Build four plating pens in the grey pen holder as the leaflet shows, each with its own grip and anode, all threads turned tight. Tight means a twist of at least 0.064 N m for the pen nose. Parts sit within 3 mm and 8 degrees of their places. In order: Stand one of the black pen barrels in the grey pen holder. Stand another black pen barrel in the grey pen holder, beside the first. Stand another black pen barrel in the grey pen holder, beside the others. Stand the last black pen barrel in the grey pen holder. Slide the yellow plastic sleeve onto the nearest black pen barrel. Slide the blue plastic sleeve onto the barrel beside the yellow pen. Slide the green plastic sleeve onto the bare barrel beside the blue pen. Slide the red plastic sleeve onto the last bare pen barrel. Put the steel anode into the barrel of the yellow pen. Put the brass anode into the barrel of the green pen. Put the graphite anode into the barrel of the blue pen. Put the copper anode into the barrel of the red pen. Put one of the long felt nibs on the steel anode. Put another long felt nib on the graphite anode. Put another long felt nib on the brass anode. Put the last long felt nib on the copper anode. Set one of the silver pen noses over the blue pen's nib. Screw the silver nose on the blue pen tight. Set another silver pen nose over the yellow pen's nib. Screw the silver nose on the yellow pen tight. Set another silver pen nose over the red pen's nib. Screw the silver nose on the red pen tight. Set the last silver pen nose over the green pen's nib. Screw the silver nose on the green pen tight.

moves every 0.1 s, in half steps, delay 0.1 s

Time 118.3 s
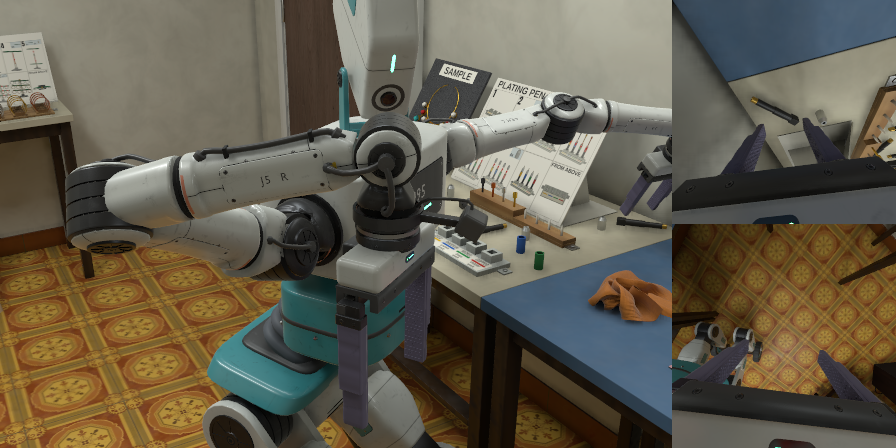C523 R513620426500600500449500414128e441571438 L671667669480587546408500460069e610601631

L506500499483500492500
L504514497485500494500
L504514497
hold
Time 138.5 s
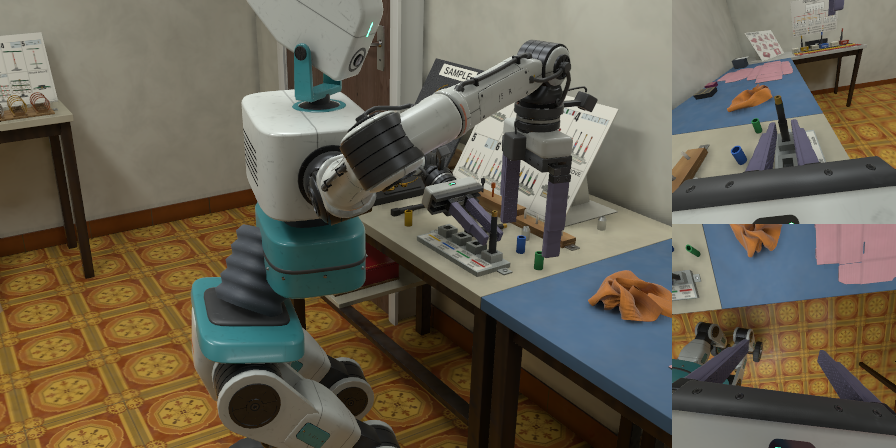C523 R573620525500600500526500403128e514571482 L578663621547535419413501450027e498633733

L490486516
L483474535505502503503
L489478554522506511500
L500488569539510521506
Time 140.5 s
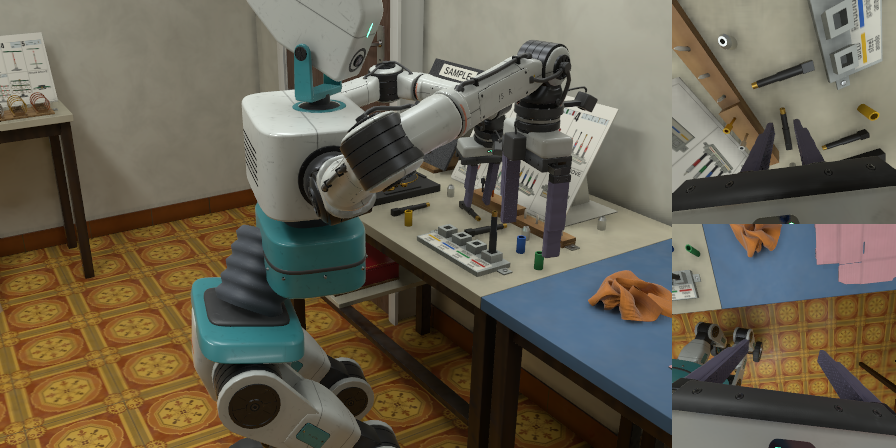C523 R573620525500600500526500403128e514571482 L580668685494597525403500477036e527600717

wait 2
L499520504500498500488
L497538506
L497542506
L499534504
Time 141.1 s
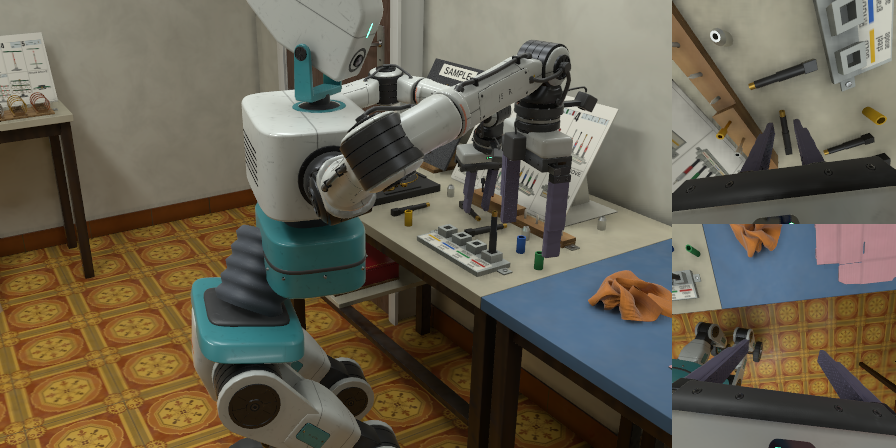C523 R573620525500600500526500403128e514571482 L580673686494597525403500476031e527602717

L498520502
L500508502
hold
L500500500502500500476
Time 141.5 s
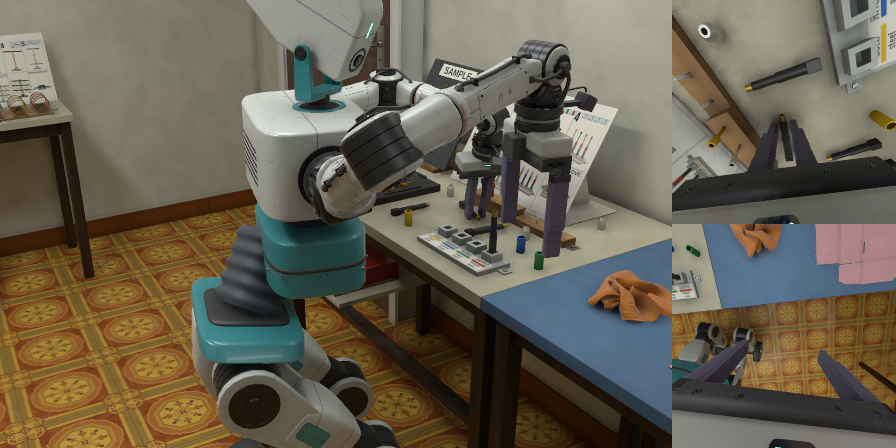C523 R573620525500600500526500403128e514571482 L579677686494597525403500476024e526604718

hold
hold
hold
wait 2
L499480496492498499500
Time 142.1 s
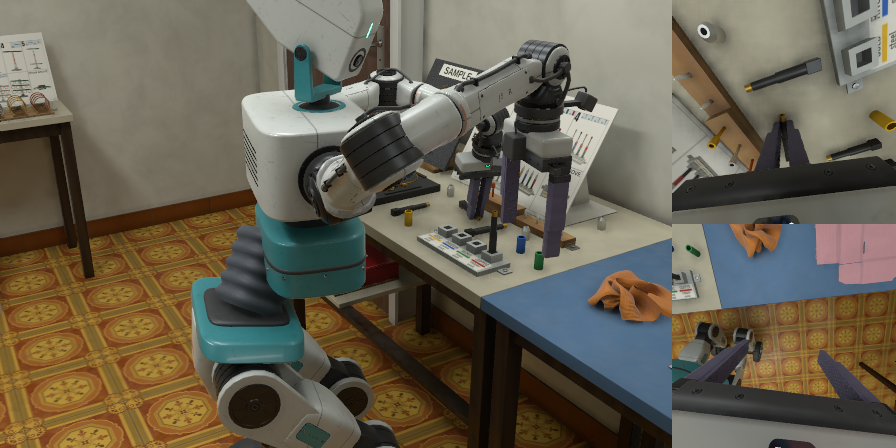C523 R573620525500600500526500403128e514571482 L579677686494596526403500476012e527604717

L498460488483498496500
L498444472464494491500
L495438452447490485500
L493440436439490482500
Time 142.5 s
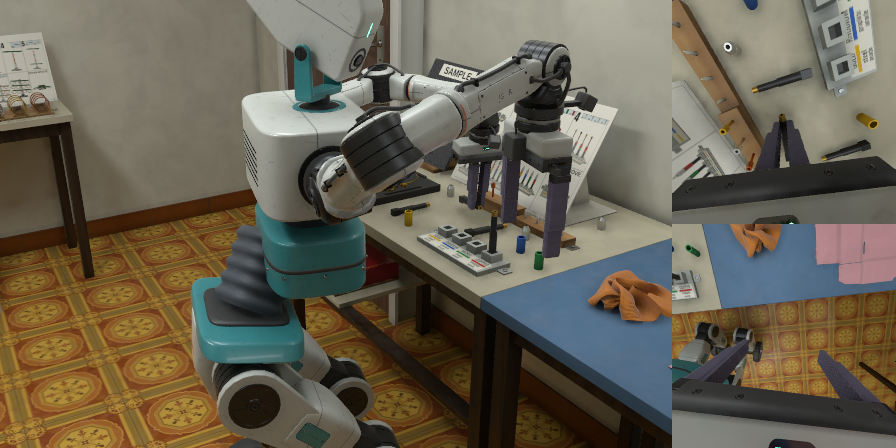C523 R573620525500600500526500403128e514571482 L579667681499600506404500473012e522603722

L491444424437490481500e436512547
L490450417437490481500
L490456413436490479500
L489464411438488476500
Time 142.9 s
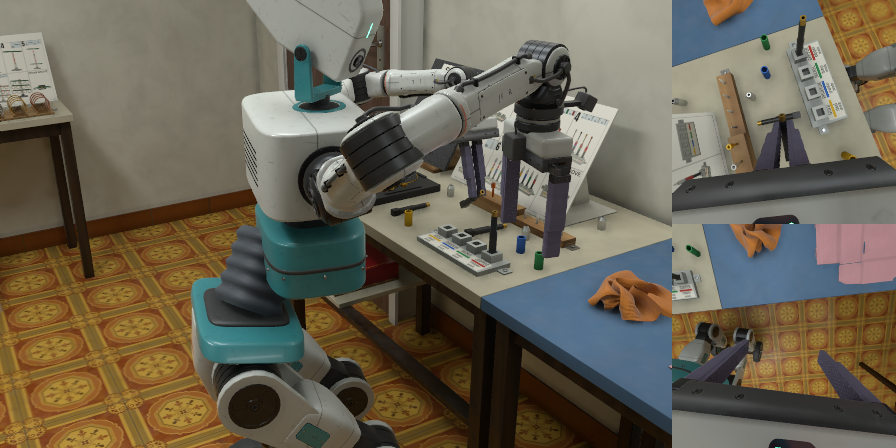C523 R573620525500600500526500403128e514571482 L577656665515591462406501465012e508605732

L487470409438488474500
L487476407438490474500
L487480411440490474500
L487484421444492474500
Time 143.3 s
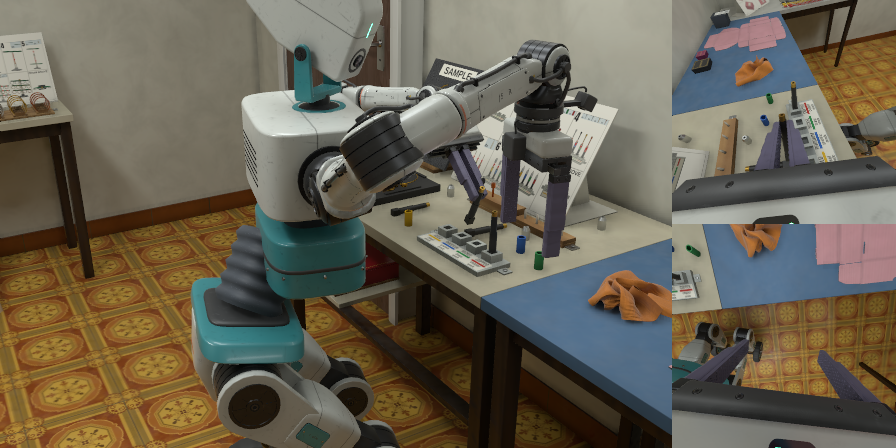C523 R573620525500600500526500403128e514571482 L575649645534561429410500457012e494615739

L489490433452492476500
L491498451463494483500
L494502469476496487500
L498502484487496492500
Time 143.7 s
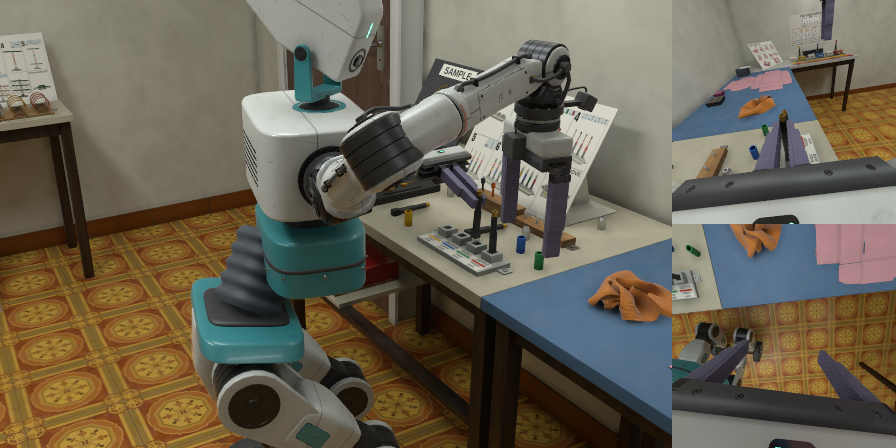C523 R573620525500600500526500403128e514571482 L573648632547528416413500451012e485627739

hold
hold
hold
hold
L498506500
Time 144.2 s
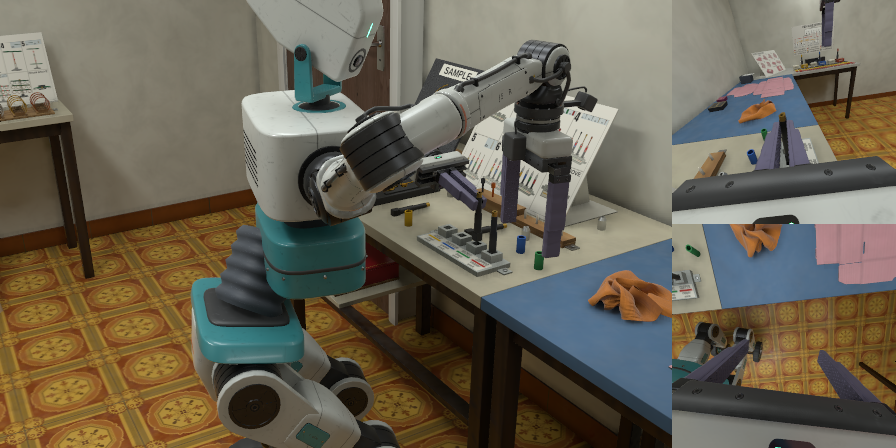C523 R573620525500600500526500403128e514571482 L572648631548526416413500451012e485628739

L498510502
L501514504500496502500
L503516504500492502500
L498510502502504500500
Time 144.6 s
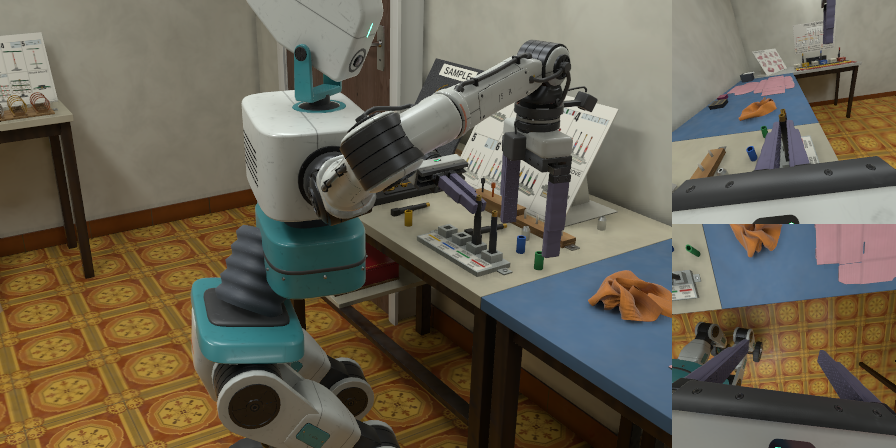C523 R573620525500600500526500403128e514571482 L572650632549526417414500449012e484629739

L496508501502516500500
L498506500500504502500
L500502500500486502500e497470508
L500500498502496500500
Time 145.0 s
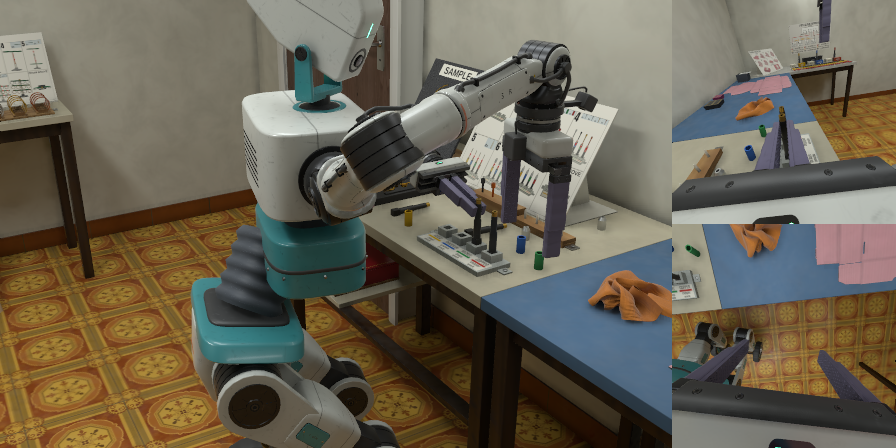C523 R573620525500600500526500403128e514571482 L572652632548526416413500451012e484631738

L500500498500514500500
L500502500498510502500
L498502502500496500500
hold
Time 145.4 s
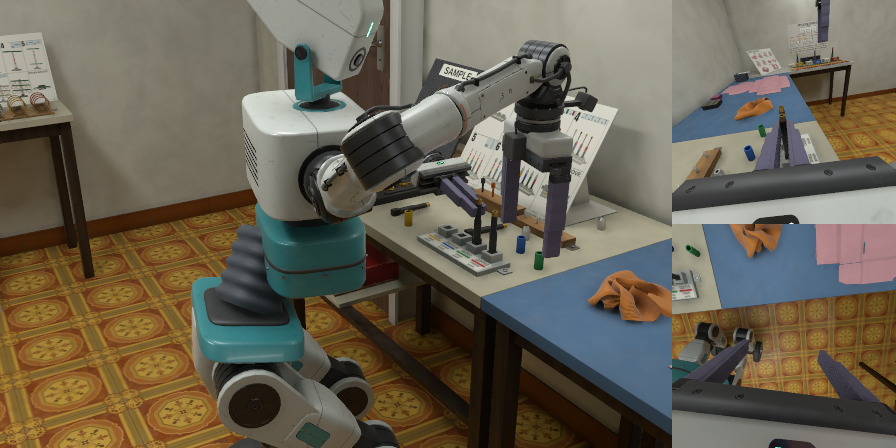C523 R573620525500600500526500403128e514571482 L572652631545526415412500453012e485631738

L498502500500498500500
hold
L500500500
L500500500
L500508500
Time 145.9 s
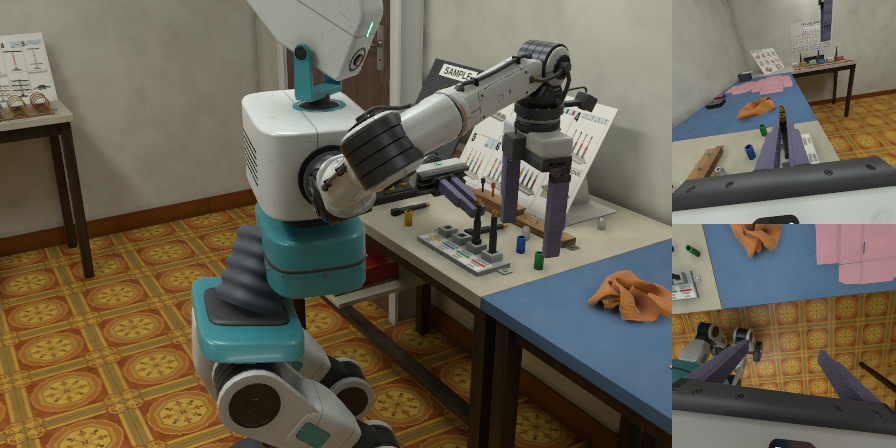C523 R573620525500600500526500403128e514571482 L572652631547526416413500451012e484630738

L500514500
L500514500
L500508500500500500512
L500504500
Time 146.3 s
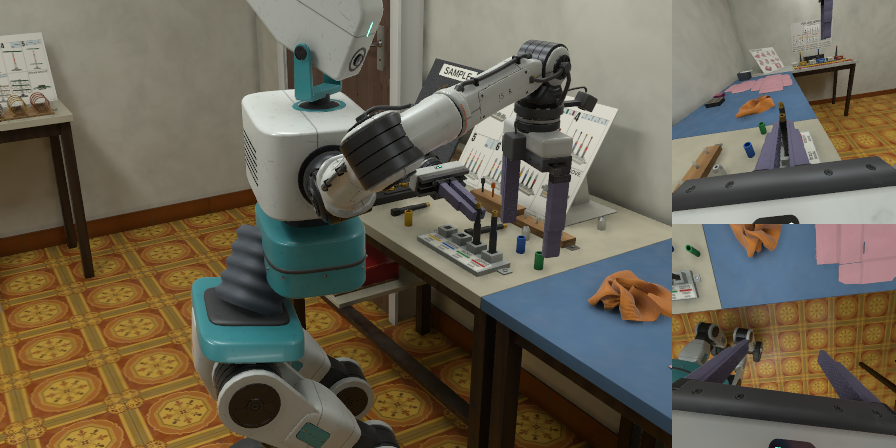C523 R573620525500600500526500403128e514571482 L572654631547526416413500451012e484631738

hold
hold
hold
hold
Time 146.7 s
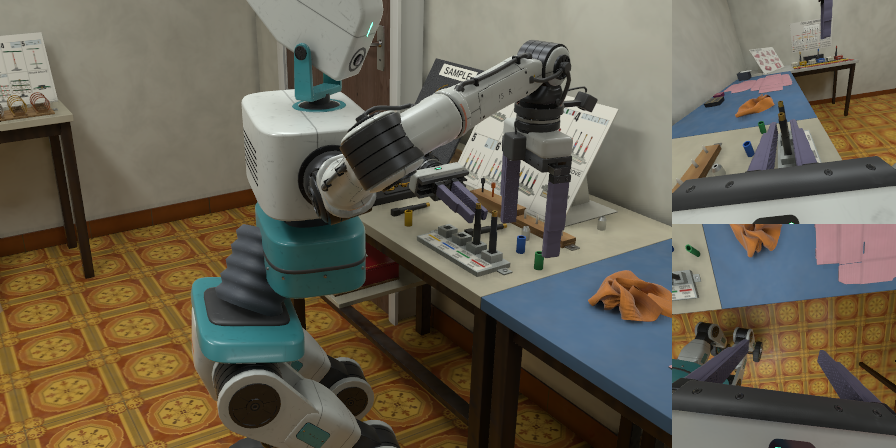C523 R573620525500600500526500403128e514571482 L572655631547526416413500451024e484631738

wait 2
L490488518
L482478533502498502503
L485478536511490507500
L491478536520482511500
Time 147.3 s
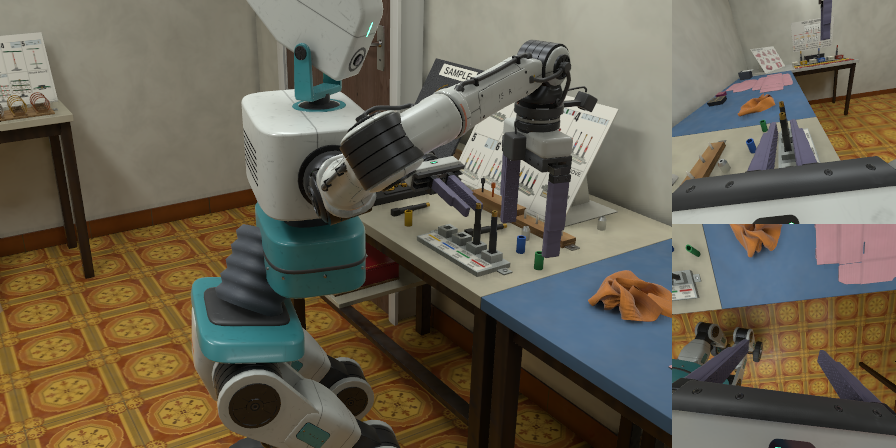C523 R573620525500600500526500403128e514571482 L570652636548528417413500450024e480629739

L493480539523476517506
L495486549525470521500
L494494559530466524500
L493500568530462530500
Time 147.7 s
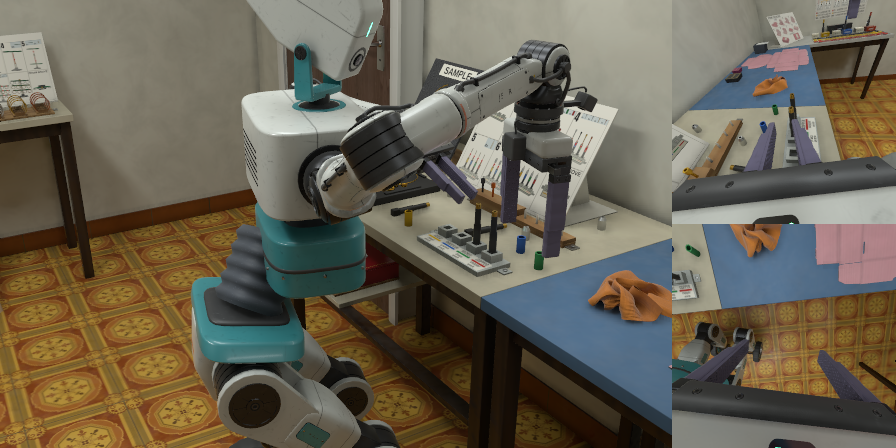C523 R573620525500600500526500403128e514571482 L568648646557549435425500434030e476615742

L490504572529460536504
L487506577528458539500e536470497
Re500500500 L483508577528458541500e548468493
L478510576524458543500
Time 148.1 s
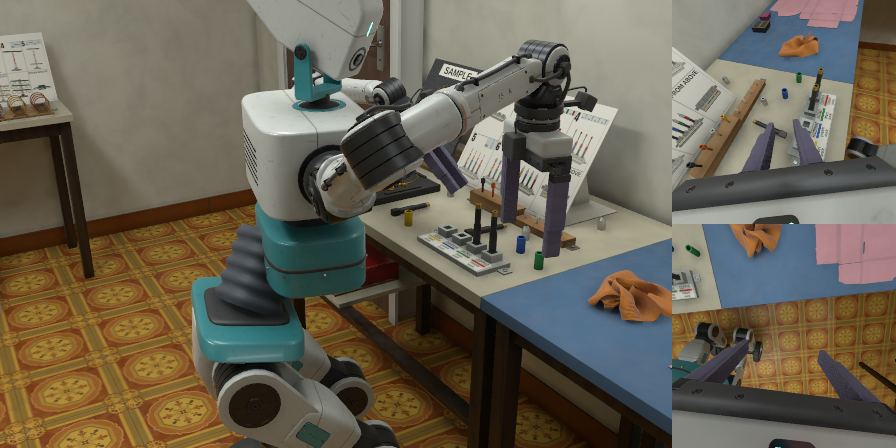C523 R573620525500600500526500403128e514570482 L566649662556575466448500414034e479609742

L476512572521458548500
L476514570515458548500
L473516568513460549500
L471518567509460549500
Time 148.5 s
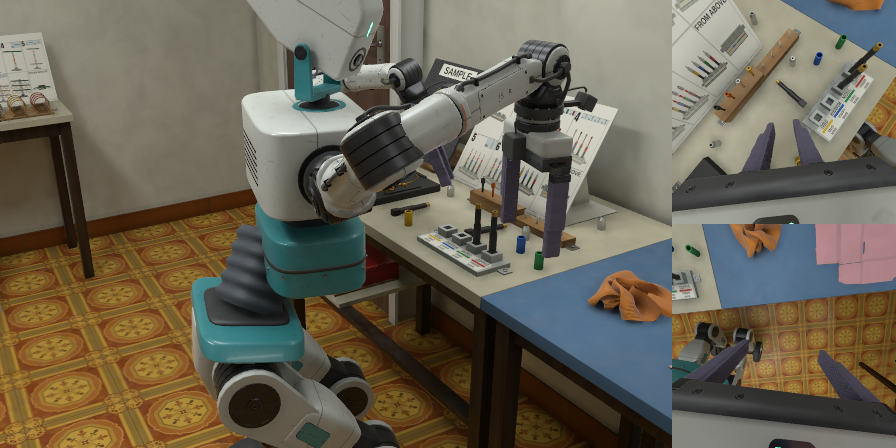C523 R573620525500600500526500403128e514570482 L561651678534594492478500402034e489604740

L473518564505460550500
L472520560501460550500
L472524557499458551500e527500490
L473528552495458549500e523502491
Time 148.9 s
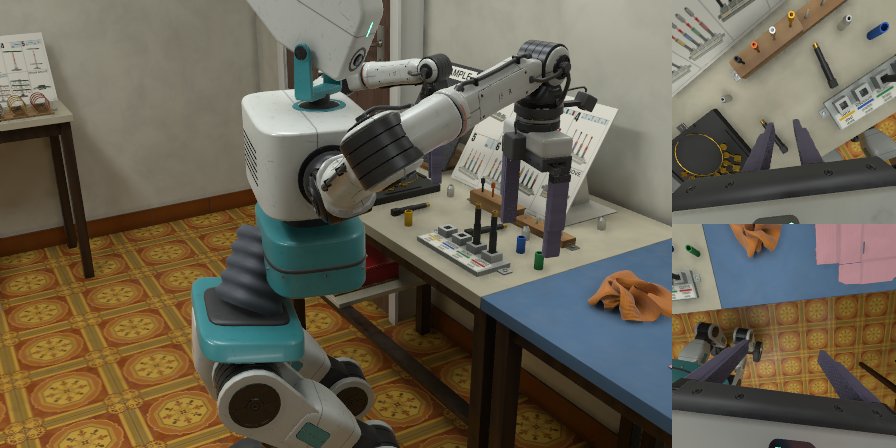C523 R573620525500600500526500403128e514571482 L554655692498600499509499400034e497603738

L474532548491460548500e517508494
L479536537488464542500e515506494
L485538524489468536500e519504491
L490532514490474528500
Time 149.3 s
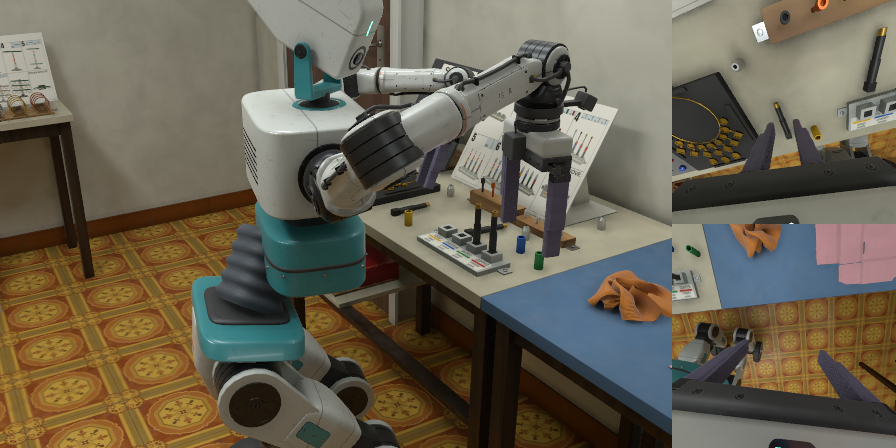C523 R573620525500600500526500403128e514570482 L549663701466593486538499407034e501604736

L495524505491480519500
L496516501495488511500
L498508500499496504500
hold
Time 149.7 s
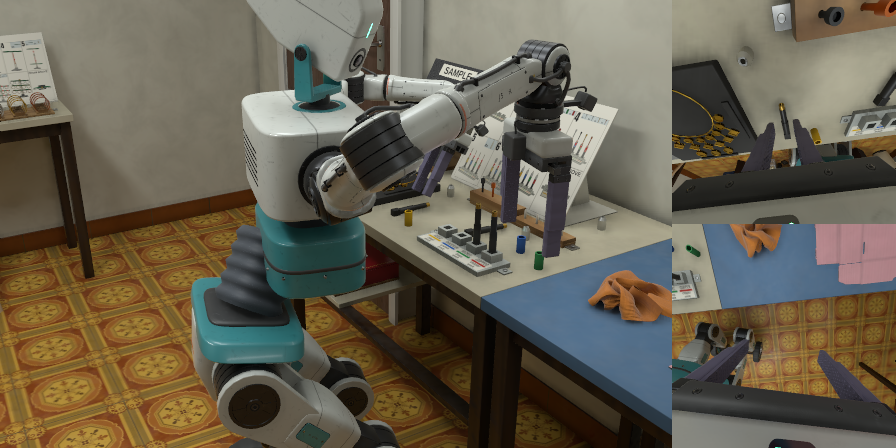C523 R573620525500600500526500403128e514571482 L548667703456587475549500413034e504606735

hold
hold
L497518496500500500490
L495536495500498500500
L491542495
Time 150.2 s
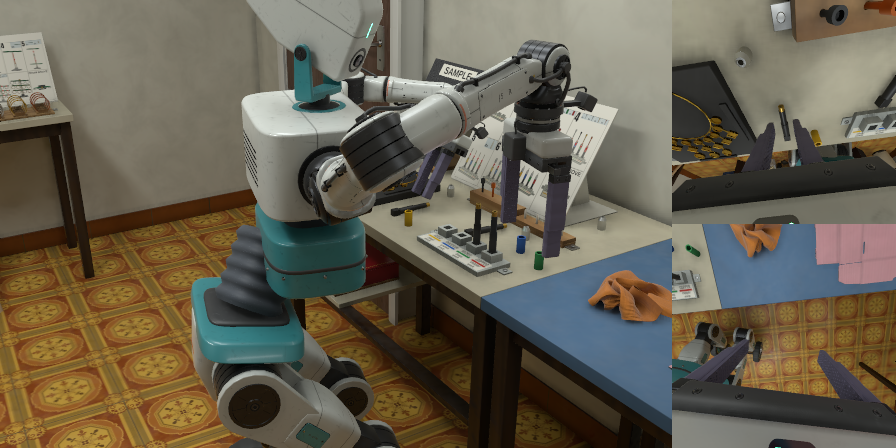C523 R573620525500600500526500403128e514571482 L548670702456587475549500413034e504607735

L493534495
L495520497
hold
hold
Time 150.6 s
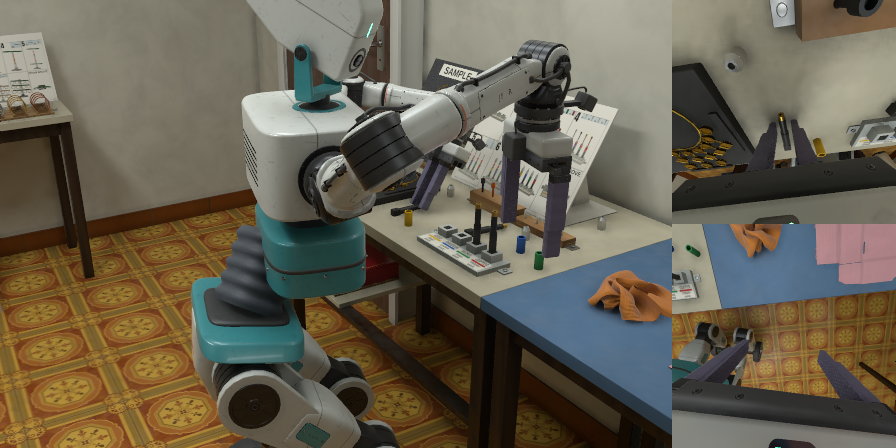C523 R573620525500600500526500403128e514571482 L546676701457587475550500413024e503610735

L500500500500500500476
hold
hold
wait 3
L500482500501504496500
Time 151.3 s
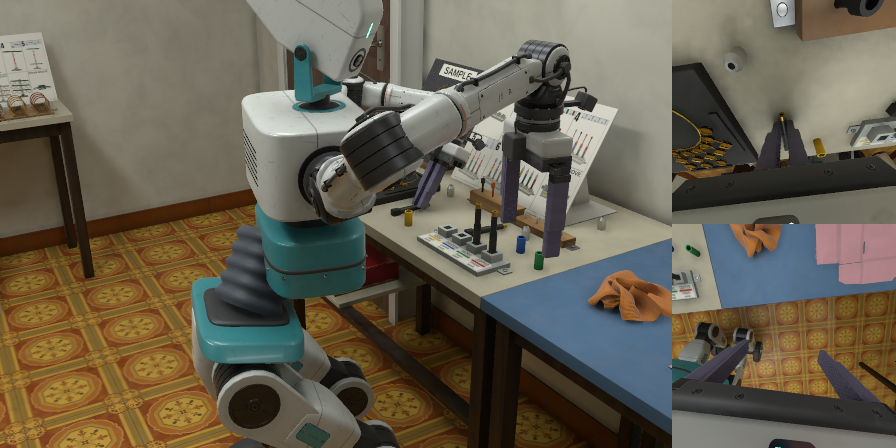C523 R573620525500600500526500403128e514571482 L546676701457587475550500413012e503610735

L504464497505512489500
L507452493511524478500
L512448488514536468500
L515446480513542462500
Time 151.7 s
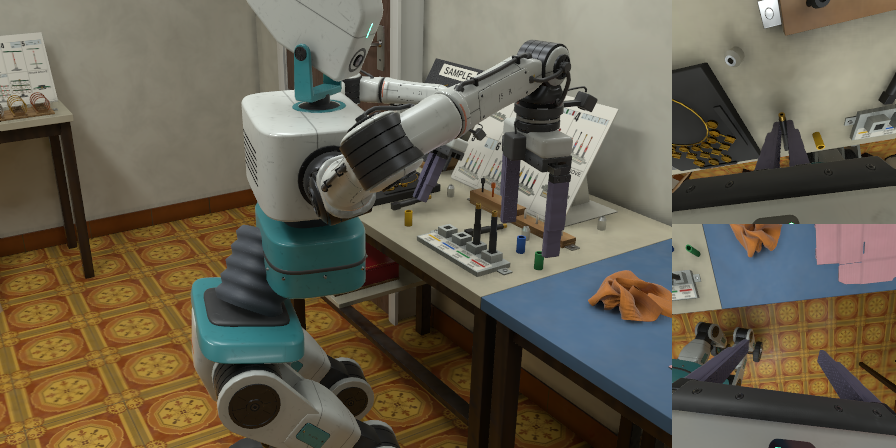C523 R573620525500600500526500403128e514571482 L547669701462591483541500409012e501607736

L518448471510544458500
L521452463506544457500
L524456454502544457500
L525460446498544458500
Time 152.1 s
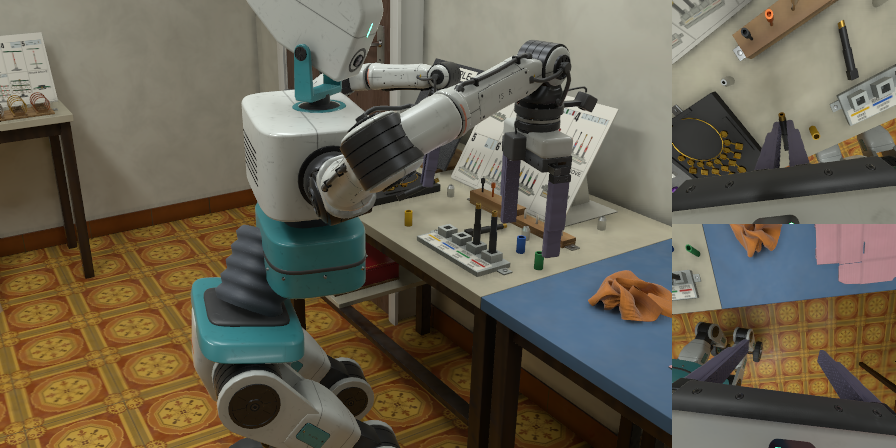C523 R573620525500600500526500403128e514571482 L551658695491600499509500400012e496601738

L524464442494544458500
L525470436490544457500
L525476432488544457500e465504511
L524480428484544458500e459508512
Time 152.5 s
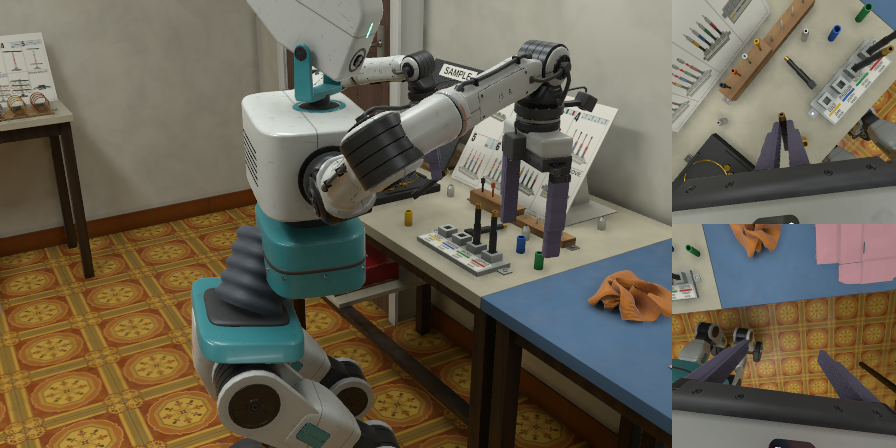C523 R573620525500600500526500403128e514571482 L557650682523597494475500403012e491601739

L522482426480544460500
L520488425475544463500
L519492423473544463500
L517498421469544466500
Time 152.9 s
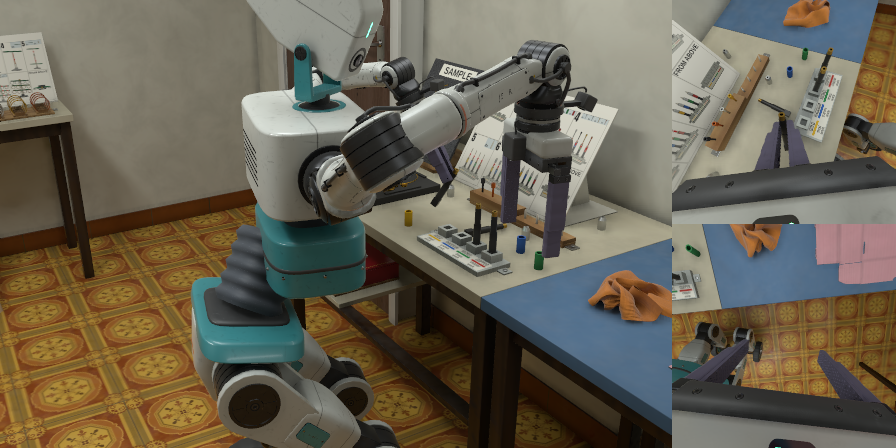C523 R573620525500600500526500403128e514571482 L562646666545584471445500417012e483604741

L513504423468544470500
L513508434468540474500
L511512446471534478500
L507516463478526485500
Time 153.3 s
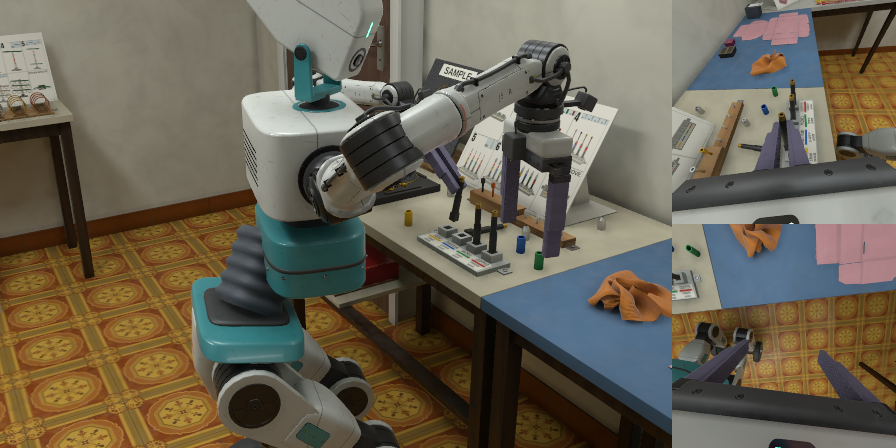C523 R573620525500600500526500403128e514571482 L565647649547563438421500439012e478611742

L503516475484518490500
L500508488491508495500
L502502498496502499500
hold
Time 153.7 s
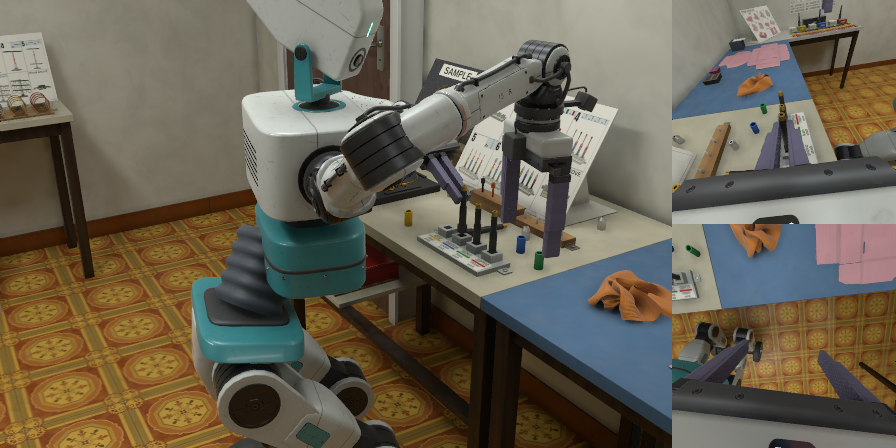C523 R573620525500600500526500403128e514571482 L566649643543550425413500451012e479615742

L500502500
hold
hold
hold
L498504502
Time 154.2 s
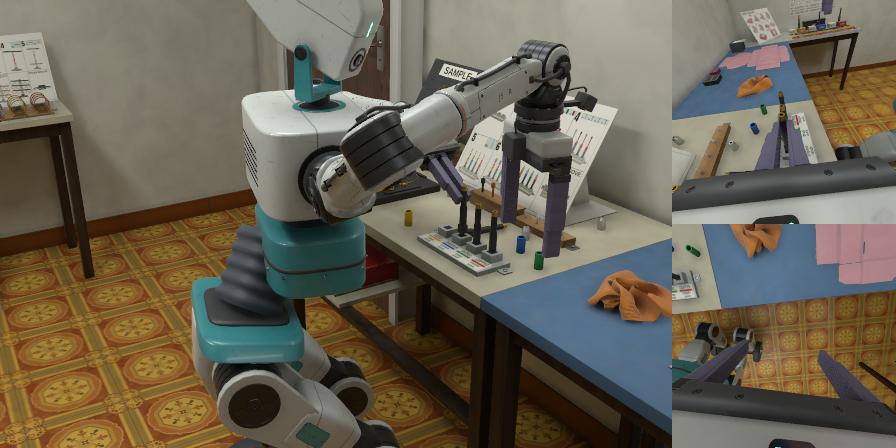C523 R573620525500600500526500403128e514571482 L566649643542550424413500451012e479616742

L496508503502502500500
L498512502
L500514502
L500512500
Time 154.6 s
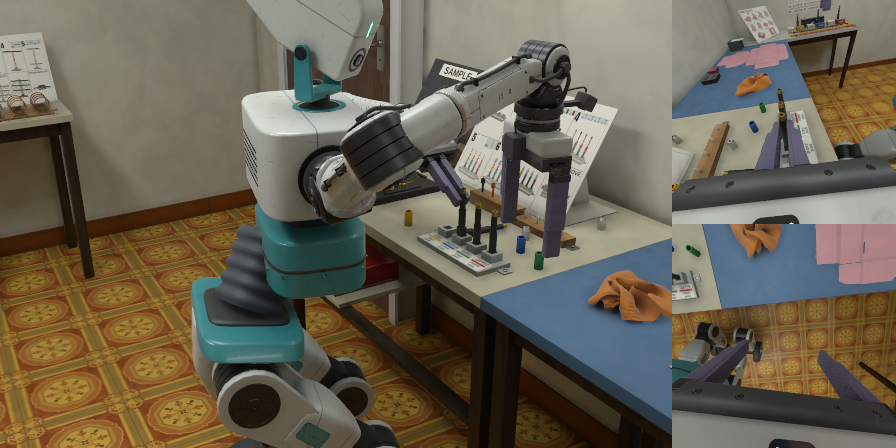C523 R573620525500600500526500403128e514571482 L565651644542550424412500452012e479616742

L500512502
L500508500
hold
hold
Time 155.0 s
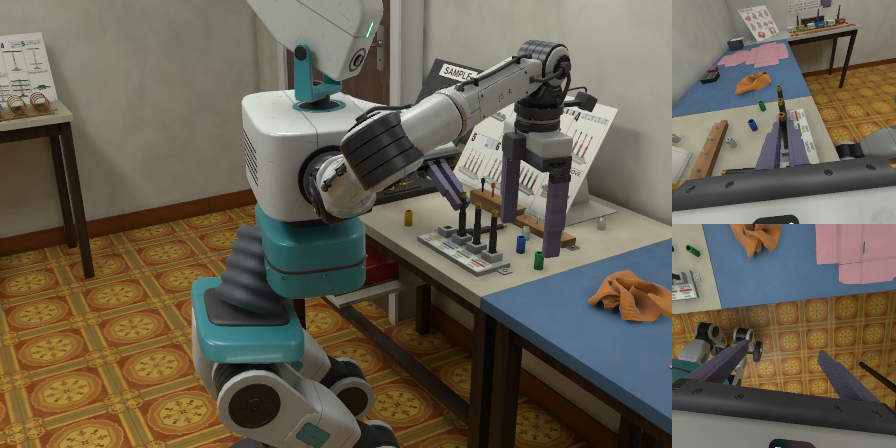C523 R573620525500600500526500403128e514571482 L566653643542550424412500452012e479617742

hold
L498508502
L498514502
L500514502
L500510500500500500512
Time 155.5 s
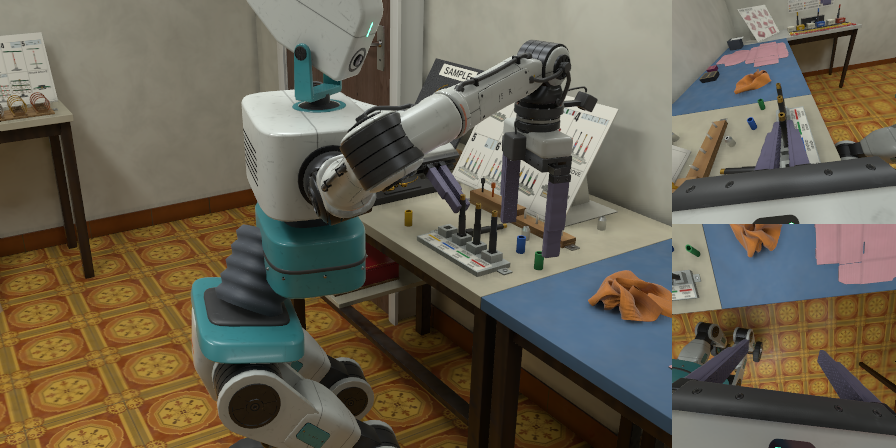C523 R573620525500600500526500403128e514571482 L565655644542550424412500452012e478617742

L500506500
hold
hold
hold
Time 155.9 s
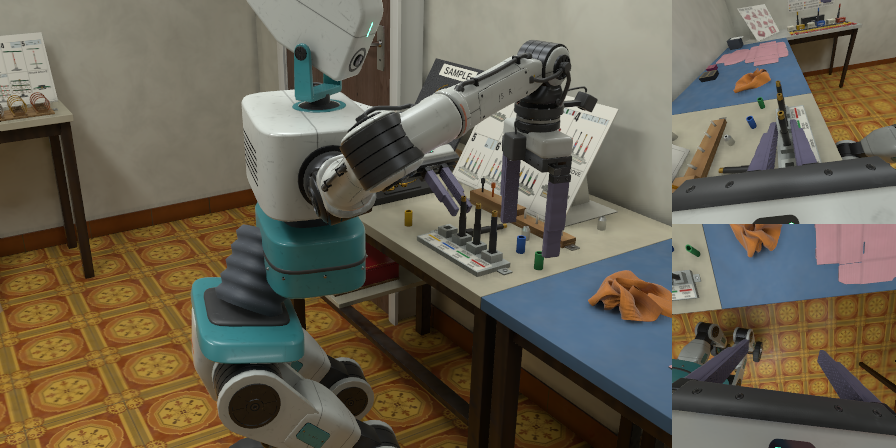C523 R573620525500600500526500403128e514571482 L565656644542550424412500452024e478618742

hold
L490488518
L483476535502498502503
L492472542511486507500
L510476539520474513506
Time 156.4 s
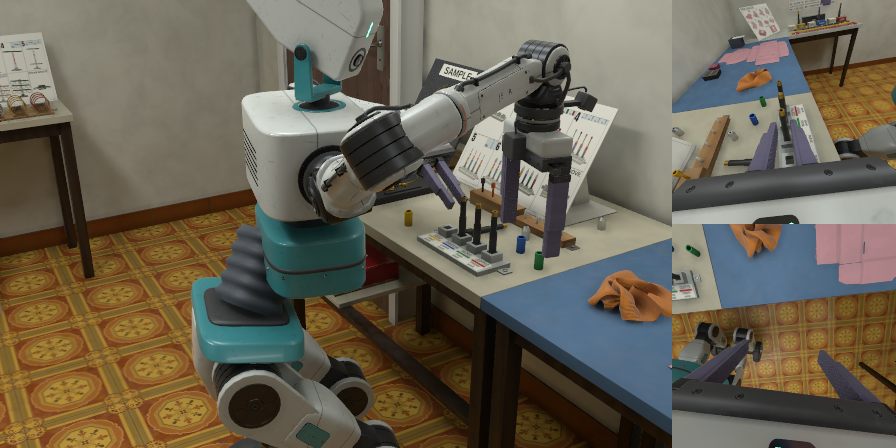C523 R573620525500600500526500403128e514571482 L563653649543552426414500450024e474616742

L529488532525464521500e536472499
L542498528528458524509
L548504528528452528500
L548506528529448532503
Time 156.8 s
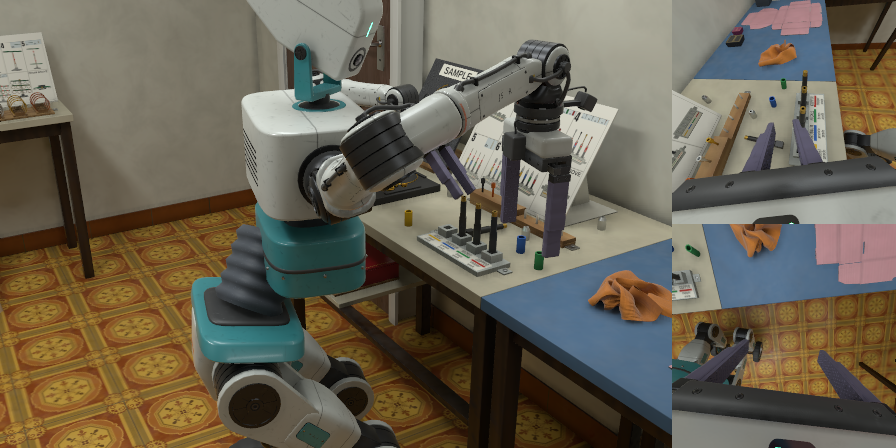C523 R573620525500600500526500403128e514570482 L571651657550574456434499425033e486609741

L544510526525448537500
L542514526522450539500
L538518523518450540500
L535520521516450540500e592466437
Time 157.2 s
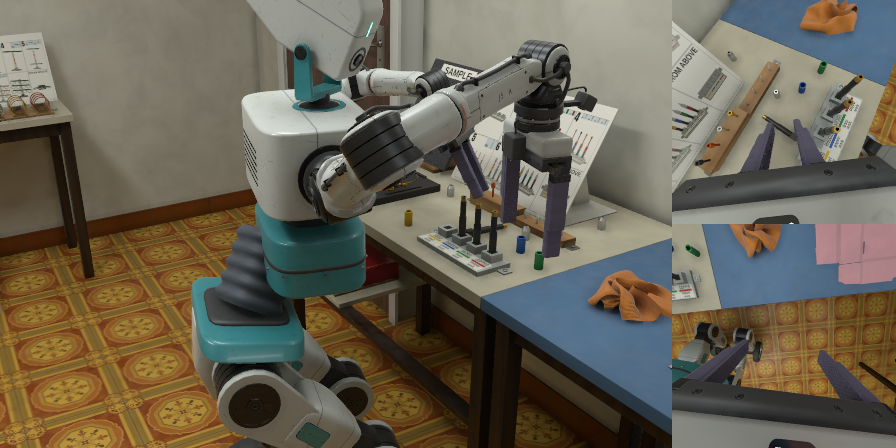C523 R573620525500600500526500403128e514570482 L580653662539591483463499407036e506604734

L531524520512450543500
L529526516506450544500
L524530513502450542500
L521534509498452543500
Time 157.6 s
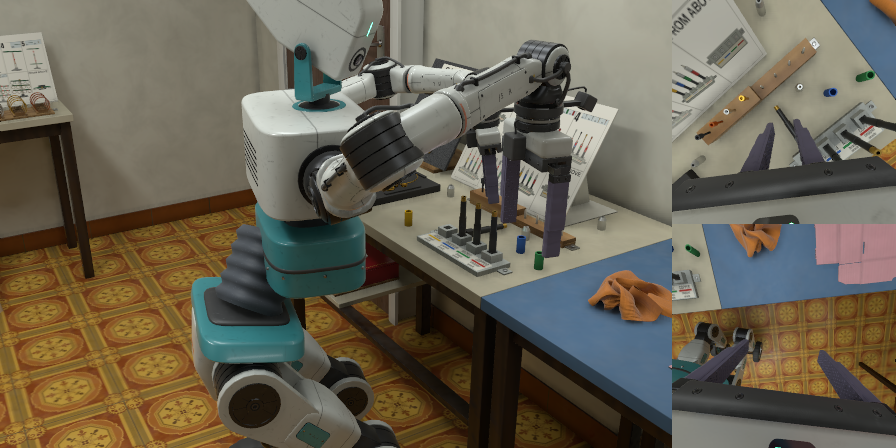C523 R573620525500600500526500403128e514570482 L586658666510599500500500400036e524599720

L517534506495456539500
L515532504493460533500
L508528503493466525500
L504522501494476517500
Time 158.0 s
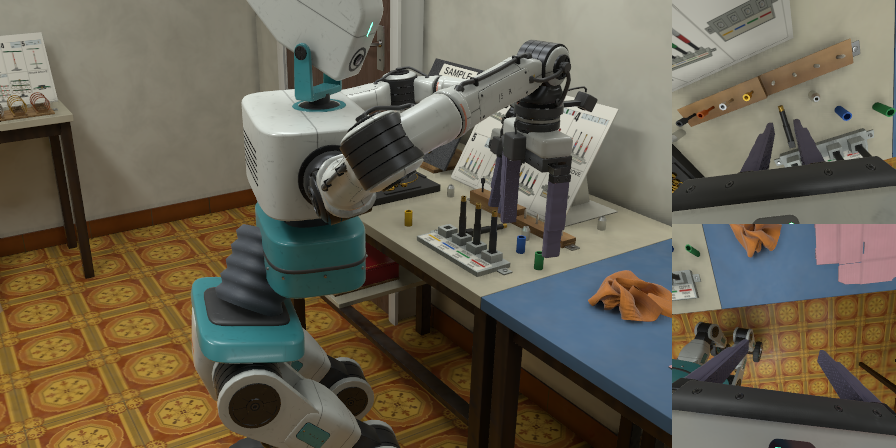C523 R573620525500600500526500403128e514570482 L590666667482598494532500405036e535602707

L502512500497486508500
hold
L502500500500500500500
hold
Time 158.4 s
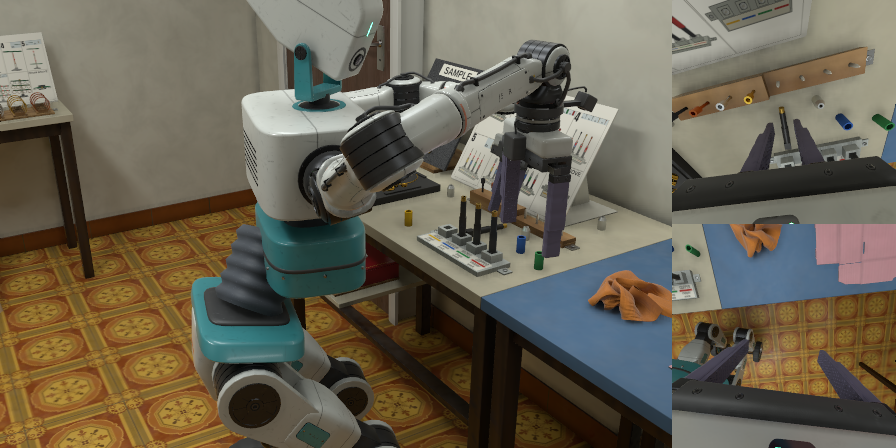C523 R573620525500600500526500403128e514570482 L590668667476597490541500409036e537605704

hold
L498520500500500500488
L496538501
L494542501
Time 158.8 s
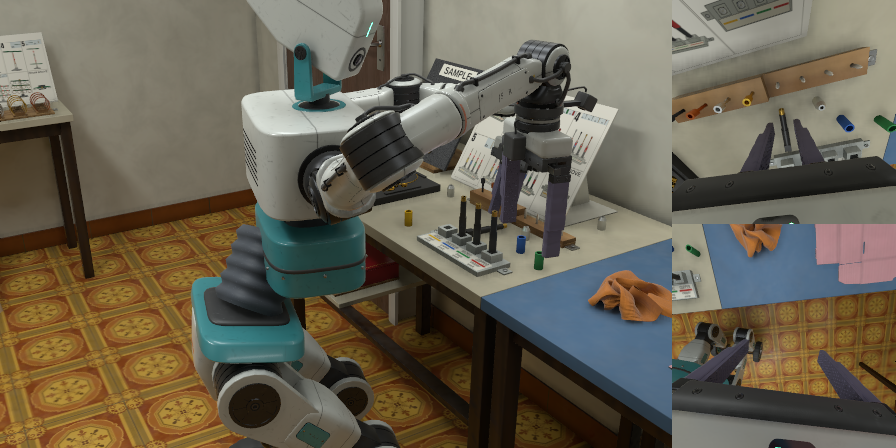C523 R573620525500600500526500403128e514571482 L590671667476597490541500409036e537606703

L496534499
L498520498
hold
L500500500
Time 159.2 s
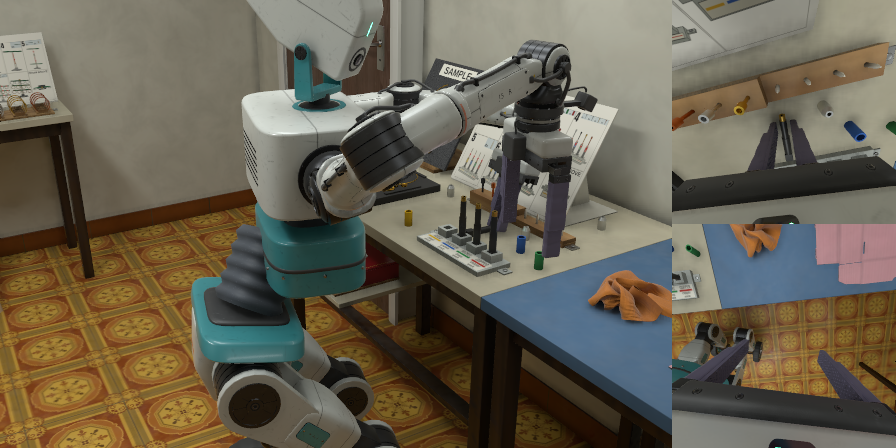C523 R573620525500600500526500403128e514571482 L589677666476597490541500409024e537609704

L500500500500500500476
hold
hold
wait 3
L500482500501506494500
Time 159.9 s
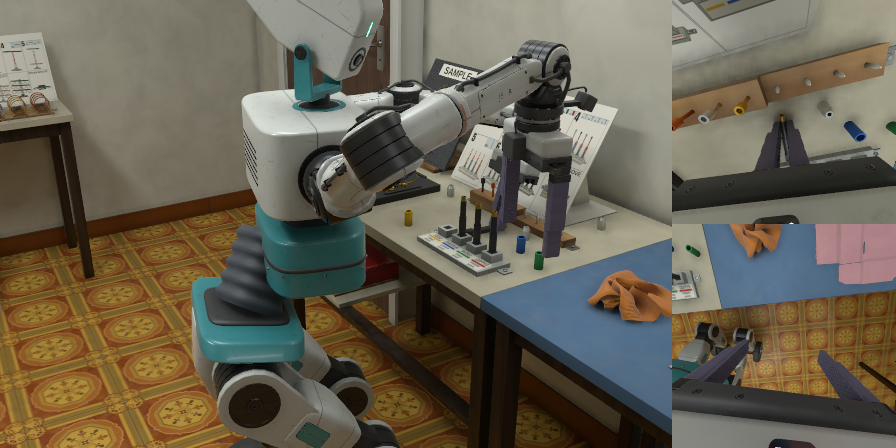C523 R573620525500600500526500403128e514571482 L589677666476597490541500409012e537609704

L500466502504514487500
L498456502508526473500
L496456503511538462500
L494454501508544454500
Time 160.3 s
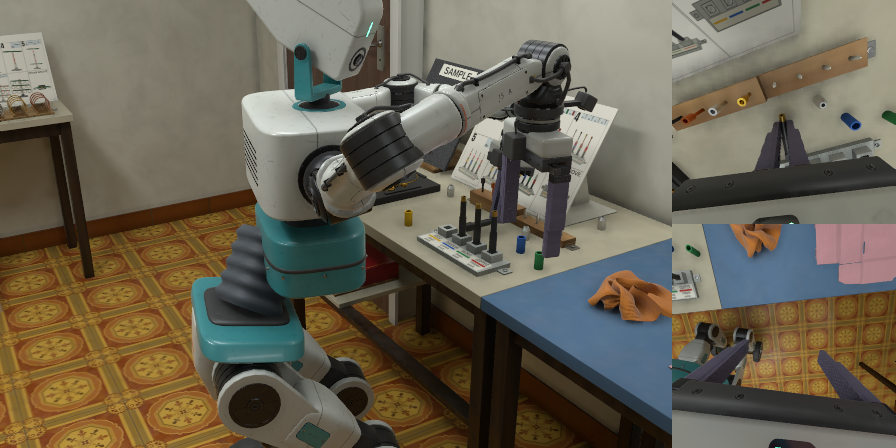C523 R573620525500600500526500403128e514571482 L589671667486599496530500405012e534605709

L490456497505546453500
L483458492502546453500
L478462489498546454500
L474464487491546453500
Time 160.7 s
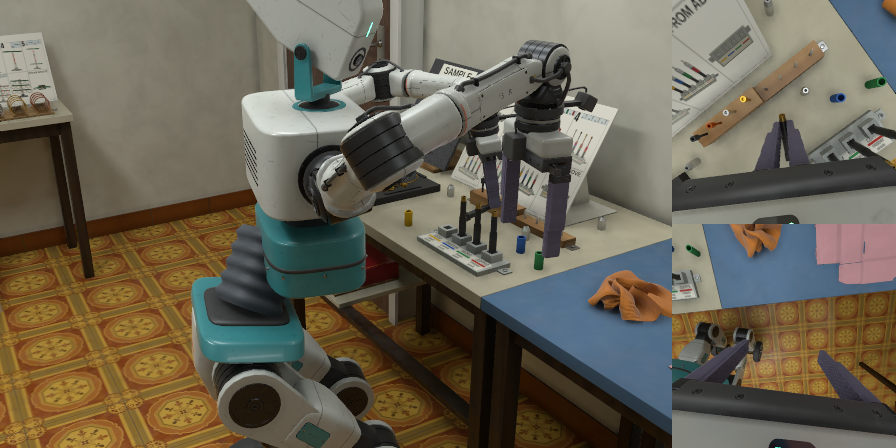C523 R573620525500600500526500403128e514571482 L587661666522598499496500400012e522601722

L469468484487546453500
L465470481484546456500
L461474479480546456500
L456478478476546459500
